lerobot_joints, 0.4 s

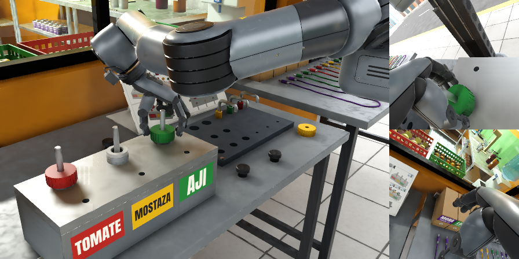R joints 12 79 31 132 74 -113 56, 433 -397 465, -1 0 -100, 90 -43 -1, 96, tips 17 -13 122, 29 106 123, 6 107 125, -18 107 121. L joints 44 70 -47 100 117 -96 -102, 462 272 150, -1 -1 -100, 75 66 -2, 58, tips 16 -9 124, 27 -84 125, 6 -84 125, -14 -43 57. Torso joints 690. Base. Camera -67 907 543, 51 -74 -43, -81 -58 3
{"right_j1.pos": 11.9, "right_j2.pos": 78.9, "right_j3.pos": 30.8, "right_j4.pos": 132.1, "right_j5.pos": 73.9, "right_j6.pos": -112.8, "right_j7.pos": 56.5, "right_grip.pos": 100, "right_thumb_x.pos": 16.9, "right_thumb_y.pos": -12.7, "right_thumb_z.pos": 121.9, "right_index_x.pos": 29.1, "right_index_y.pos": 106.0, "right_index_z.pos": 123.5, "right_middle_x.pos": 5.6, "right_middle_y.pos": 107.0, "right_middle_z.pos": 124.6, "right_ring_x.pos": -18.0, "right_ring_y.pos": 106.8, "right_ring_z.pos": 121.1, "left_j1.pos": 44.4, "left_j2.pos": 70.4, "left_j3.pos": -46.7, "left_j4.pos": 99.9, "left_j5.pos": 116.8, "left_j6.pos": -96.0, "left_j7.pos": -101.5, "left_grip.pos": 60, "left_thumb_x.pos": 16.5, "left_thumb_y.pos": -9.1, "left_thumb_z.pos": 123.6, "left_index_x.pos": 26.9, "left_index_y.pos": -83.8, "left_index_z.pos": 124.7, "left_middle_x.pos": 5.6, "left_middle_y.pos": -83.5, "left_middle_z.pos": 124.5, "left_ring_x.pos": -13.5, "left_ring_y.pos": -42.6, "left_ring_z.pos": 57.3, "t1.pos": 690.4, "forward.pos": 0.0, "left.pos": 0.0, "turn_left.pos": 0.0}

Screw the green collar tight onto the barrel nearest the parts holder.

{"right_j1.pos": 11.8, "right_j2.pos": 78.8, "right_j3.pos": 30.8, "right_j4.pos": 132.0, "right_j5.pos": 73.8, "right_j6.pos": -112.7, "right_j7.pos": 56.4, "right_grip.pos": 100, "right_thumb_x.pos": 16.8, "right_thumb_y.pos": -12.7, "right_thumb_z.pos": 121.9, "right_index_x.pos": 29.1, "right_index_y.pos": 105.9, "right_index_z.pos": 123.5, "right_middle_x.pos": 5.6, "right_middle_y.pos": 107.0, "right_middle_z.pos": 124.6, "right_ring_x.pos": -18.0, "right_ring_y.pos": 106.8, "right_ring_z.pos": 121.1, "left_j1.pos": 30.9, "left_j2.pos": 87.8, "left_j3.pos": -41.0, "left_j4.pos": 114.8, "left_j5.pos": 120.0, "left_j6.pos": -59.1, "left_j7.pos": -65.8, "left_grip.pos": 70, "left_thumb_x.pos": 16.5, "left_thumb_y.pos": -5.0, "left_thumb_z.pos": 123.7, "left_index_x.pos": 27.7, "left_index_y.pos": -88.2, "left_index_z.pos": 124.6, "left_middle_x.pos": 5.6, "left_middle_y.pos": -88.0, "left_middle_z.pos": 124.5, "left_ring_x.pos": -13.3, "left_ring_y.pos": -39.8, "left_ring_z.pos": 66.1, "t1.pos": 690.9, "forward.pos": 0.0, "left.pos": 0.0, "turn_left.pos": 0.0}
